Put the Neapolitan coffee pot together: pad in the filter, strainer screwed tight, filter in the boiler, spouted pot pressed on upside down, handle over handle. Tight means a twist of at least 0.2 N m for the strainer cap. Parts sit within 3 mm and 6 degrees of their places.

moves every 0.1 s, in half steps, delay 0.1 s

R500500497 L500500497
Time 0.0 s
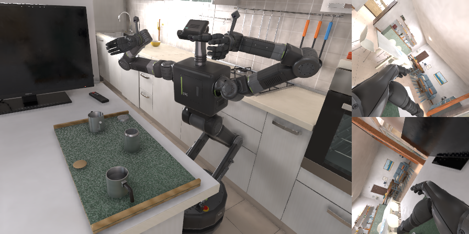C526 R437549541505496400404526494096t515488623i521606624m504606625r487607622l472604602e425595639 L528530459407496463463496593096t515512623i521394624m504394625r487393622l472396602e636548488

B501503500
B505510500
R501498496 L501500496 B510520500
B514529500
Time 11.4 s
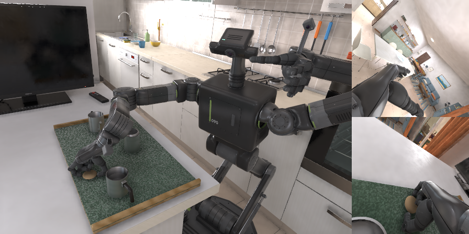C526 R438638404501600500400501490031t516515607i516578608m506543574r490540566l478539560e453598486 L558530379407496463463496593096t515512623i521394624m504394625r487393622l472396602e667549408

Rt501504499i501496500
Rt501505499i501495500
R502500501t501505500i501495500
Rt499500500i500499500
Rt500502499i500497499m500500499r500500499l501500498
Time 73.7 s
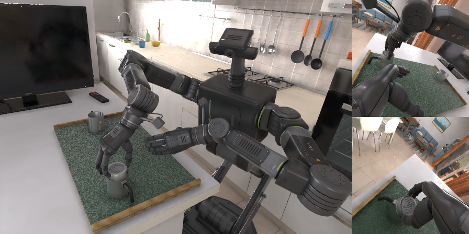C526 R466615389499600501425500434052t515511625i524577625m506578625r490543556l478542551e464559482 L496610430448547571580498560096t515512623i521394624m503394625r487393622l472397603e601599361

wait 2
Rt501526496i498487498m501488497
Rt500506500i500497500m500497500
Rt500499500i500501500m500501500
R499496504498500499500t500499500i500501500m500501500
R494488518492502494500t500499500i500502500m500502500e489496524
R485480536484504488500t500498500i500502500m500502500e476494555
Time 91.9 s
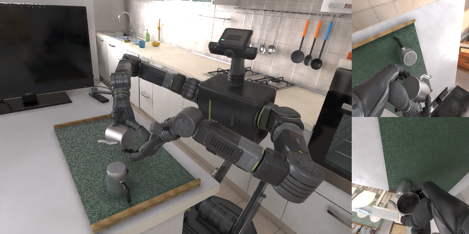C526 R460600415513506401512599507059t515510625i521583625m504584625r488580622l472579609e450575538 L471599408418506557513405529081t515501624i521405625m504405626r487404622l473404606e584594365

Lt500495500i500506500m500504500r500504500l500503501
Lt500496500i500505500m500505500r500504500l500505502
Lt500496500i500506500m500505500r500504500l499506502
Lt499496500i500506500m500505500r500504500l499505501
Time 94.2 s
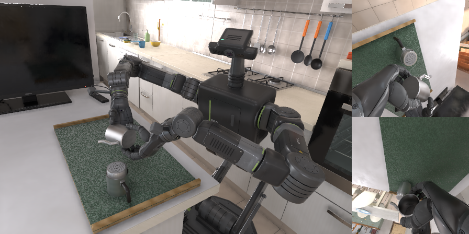C526 R457600418513506401512599507067t515506625i521588625m504588626r487585622l472584609e450576540 L471599408418506557513405529059t515490624i521416625m504416626r487424622l472422609e584594365

R443502545508498516500t500486499i500516499m500516500r500516500l500514495 L501494498494506501500r501500500
R456498531511496526500t500490499i500509499l500510495 L499490492482516501500
R469494514513494533500m500504499r500507499l500507496 L498488486474524501500
R475494506514496534500l499506497 L498488486472526501500r500503499
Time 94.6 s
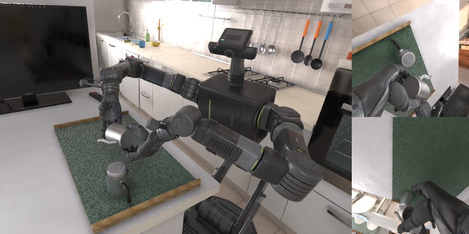C526 R445601426514513402497599513096t515490624i521605624m504605626r487602622l473597606e452579546 L470599407423512563516408536059t515490624i521416625m504416625r487424622l472422609e584593365

R482496504514496534500i500499500m500499500 L497490488472524501500
R485494503514496534500l499504498e501478488 L499488489472524501500
R485494503513496535500e503474487 L497488490472524501500
R487494500514496534500 L497488490472524501500
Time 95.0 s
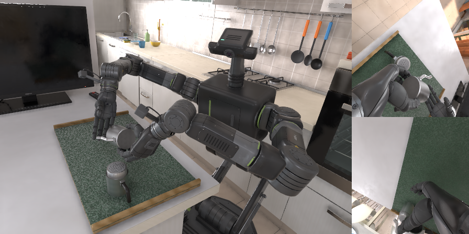C526 R440601427513527405472593523096t515489624i521604625m504605625r487605621l472602603e452575544 L470598404436526572524417551059t515490624i521416625m504416625r487424621l472422609e580590366

R488496499514494534500 L496490489472526501500
R490494497514494534500 L497490488472524501500
R490496497514496534500 L497490488472524501500
R492494497513496535500 L497488490472524501500
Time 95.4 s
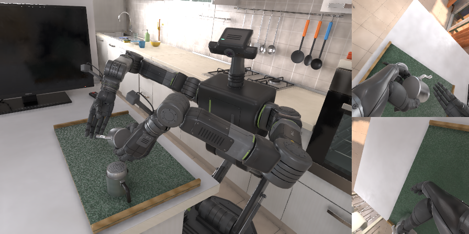C526 R437601427508539408448580530096t515489624i521604625m504604625r487605621l472603603e452571541 L469597402450542576535430562059t515490624i521416625m504416625r487424621l472422609e576586368

R492494497513496535500 L497488490472524501500
R492494497514496534500 L498488493472524501500
R492496497514496534500 L497488490472526501500
R491496498514496534500e503482482 L497490490472526501500
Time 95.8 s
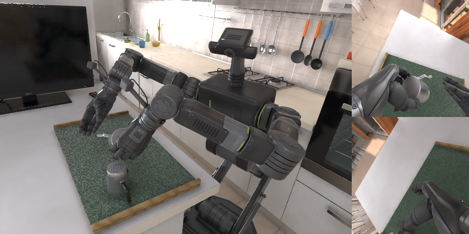C526 R434601427500550413429561535096t515489624i521604625m504604625r487605621l472603603e452568537 L468595400464558573547444568059t515490624i521416625m504416625r487424621l472422609e572582371

R492496497514494534500e503482482 L497490490472524501500
R492494497514494534500e503484480 L498490493472524501500
R492494497513496535500e502486481 L498488493472524501500
R492496497513496535500e502488481 L498490493472524501500
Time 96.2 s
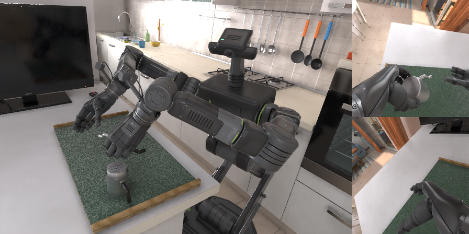C526 R431600426490557419415537537096t515489624i521604625m504604625r487605621l472603603e453564534 L467594398477573565560459568059t515490624i521416625m504416625r487424621l472422609e568578374

R492498497514496534500e502488481 L499490492472524501500
R491496495513494533500 L498490493472524501500
R495496496511496526500 L498490493472526501500
R500498500505498514500 L499492494472526501500
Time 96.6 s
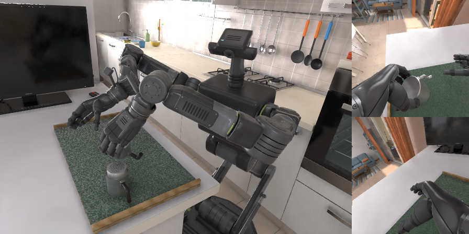C526 R429600425478561424407511536096t515489624i521604625m504604625r487605621l472603603e453562530 L467594395488585551572473563059t515490624i521416625m504416625r487424621l472422609e565574376

L499492494472524501500
L499492494472524501500
L499492494472524501500
L499494494472526501500
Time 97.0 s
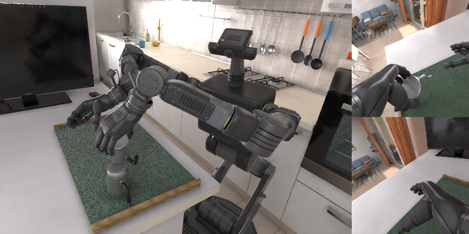C526 R428600426476561424407508535096t515489624i521604625m504604625r487605621l472603603e453562530 L466593393496594533584485553059t515490625i521416625m504416625r487424621l472422609e563572379

L501496496472526501500
L501500496472524501500
L501506498472524501500r501501500
L502514501472524501500
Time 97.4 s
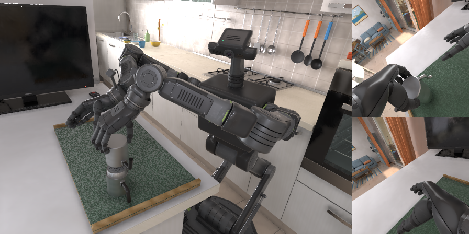C526 R428600426476561424407508535096t515489624i521604625m504604625r487605621l472603603e453562530 L466593391500599512592495538059t515490625i521416625m504416625r487424621l472422609e562570380

L503516502479518501500
L504508501490508500500
hold
L503496500
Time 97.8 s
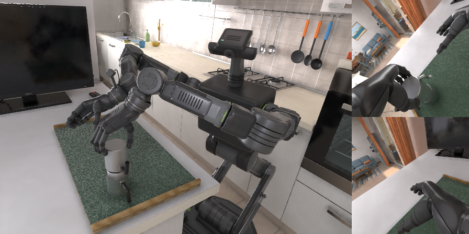C526 R428600426476561424407508535096t515489624i521604625m504604625r487605621l472603603e453562530 L466596391501600500596499529059t515490625i521416625m504416625r488424621l472422609e563570380

L502496501502500501500
hold
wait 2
L504500501502498501500
L504504501
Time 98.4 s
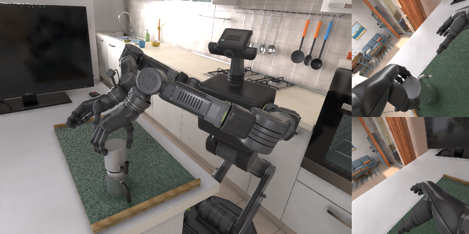C526 R428600426476561424407508535096t515489624i521604625m504604625r487605621l472603603e453562530 L465596391500600500596500528059t515490625i521416625m504416625r488424621l472422609e563570380

L503508500500498500500
L503508500
L503508502
L504506501
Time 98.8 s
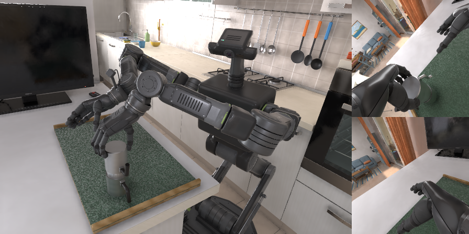C526 R428600426476561424407508535096t515489624i521604625m504604625r487605621l472603603e453562530 L465598391500600501595499530059t515490625i521416625m504416625r488424621l472422609e563571379

L503506500
L503506500
L503508500
L504508501
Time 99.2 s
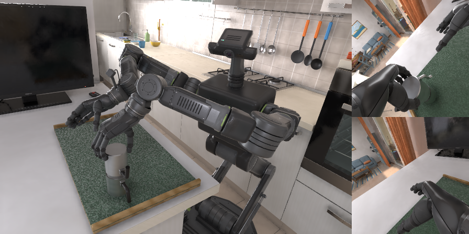C526 R428600426476561424407508535096t515489624i521604625m504604625r487605621l472603603e453562530 L465601391500600501595499530059t515490625i521416625m504416625r488424621l472422609e563572379

L504506501
L503506500
L503508500
L504508501
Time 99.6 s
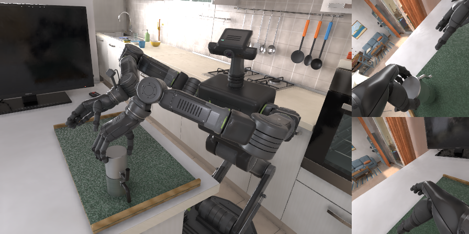C526 R428600426476561424407508535096t515489624i521604625m504604625r487605621l472603603e453562530 L465603391500600501595500530059t515490625i521416625m504416625r488424621l472422609e563573378

L503510500
L503512500
L503496500500500500500
hold
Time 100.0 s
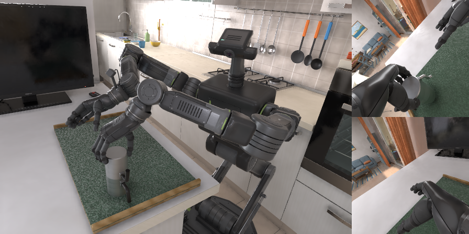C526 R428600426476561424407508535096t515489624i521604625m504604625r487605621l472603603e453562529 L465603391500600501595500530059t515490624i521416625m504416625r488424621l472422609e563574378

hold
L504498501
hold
hold
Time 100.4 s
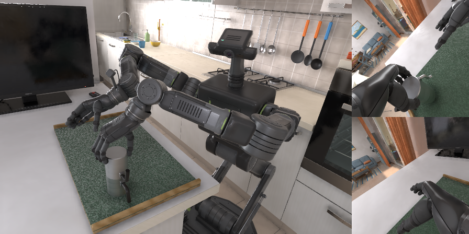C526 R428601425476561424407508535096t515489624i521604625m504604625r487605621l472603603e453562529 L465603391500600501595500530059t515490624i521416625m504416625r488424621l472422609e563574378

L503494500
L504492501
L504490501500500500500
hold
L502490501
hold
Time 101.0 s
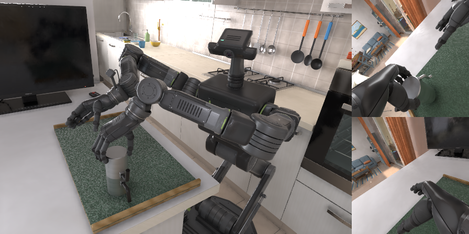C526 R428600425476561424407508535096t515489624i521604625m504604625r487605621l472603603e453562530 L465603391500600501595500530059t515490625i521416625m504416625r488424621l472422609e563573378

hold
L504494501
hold
L504496501t502474496i498516498m501510499r500501500
L503500500t500492500i499505500m500503500
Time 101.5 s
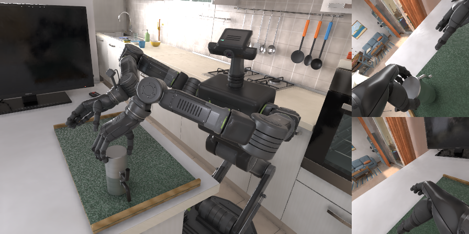C526 R428600426476561424407508535096t515489624i521604625m504604625r487605621l472603603e453562530 L465602391500600501595500530059t515490625i521416625m504416625r488424621l472422609e563573378

L503502500t500501500i500499500m500499500r500499500l500499500
Lt500501500i501499500m500499500r500498500l500498500
Lt500501500i500498500m500498500r500497500l500497500
Lt499501500i500498500m500498500r500497500l500497500
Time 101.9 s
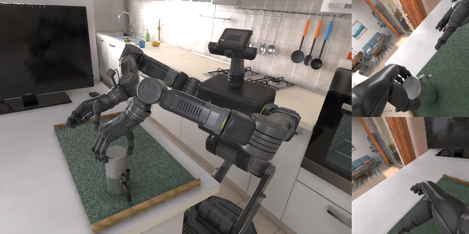C526 R428600426476561424407508535096t515489624i521604625m504604625r487605621l472603603e453562530 L465603392500600501595500530064t516493625i522414625m504414626r487422621l472420609e563573378

Lt499507500i500494500m500494500r500492500l500492500
Lt499511499i500489500m500489500r500484500l500485497
L503494500t500513499i500489500m500485499r500484500l500484495
L504478501t500513499i500488499m500486500r500482500l500486494
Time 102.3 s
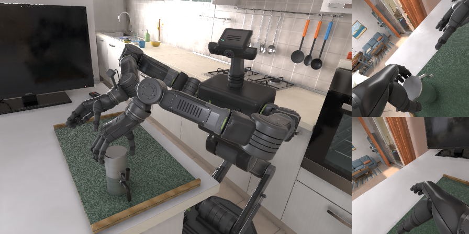C526 R428600426476561424407508535096t515489624i521604625m504604625r487605621l472603603e453562529 L465603391500600501595500530082t515502624i522404626m504405626r487409622l472407607e563573378

L504458501t500509499m500491500r500489500l500491496
L504436501i500496499r500493500
L507422498r500497500
L525420484503498502500r500498500
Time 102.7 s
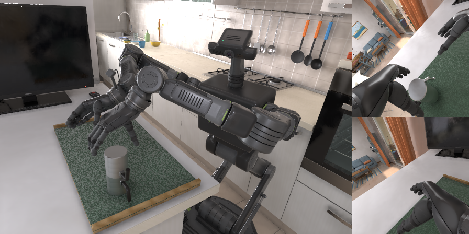C526 R428600426476561424407508535096t515489624i521604625m504604625r487605621l472603603e453562530 L466593391500600501595500530096t515513623i522395625m504394626r487395622l472395602e563570380

L547430468505494504500
L571460451507490508500
L583494445508490509500
L581512444510490507500
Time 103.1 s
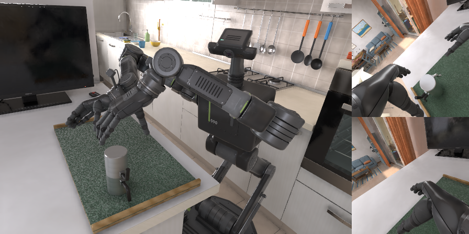C526 R428600426476561424407508535096t515489624i521604625m504604625r487605621l472603603e453562529 L476582384496600504594502535096t515513623i522396625m504394626r487393622l472396602e570565377

L571514454508490506500
L554512466505492504500
L538508476503496502500
L521504489
